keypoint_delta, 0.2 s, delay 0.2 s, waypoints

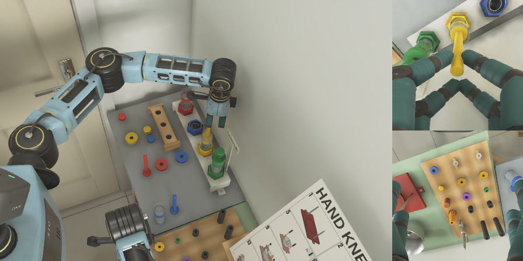R -98 1026 270, 0 100 0, -8 0 100, 112, tips 19 -66 131, 19 66 131, -19 66 131, -19 -66 131. L 113 1066 682, 0 100 1, 13 -1 99, 6, tips 19 11 130, 19 -11 131, -19 -3 131, -19 8 131. Base. Camera 1308, 4 85 52, 100 -5 0

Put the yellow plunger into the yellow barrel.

R500500500499500500499500500i500500500m500500500 L500560500500500493501500505t500492497i500513494m500513493r500487494 B500499500
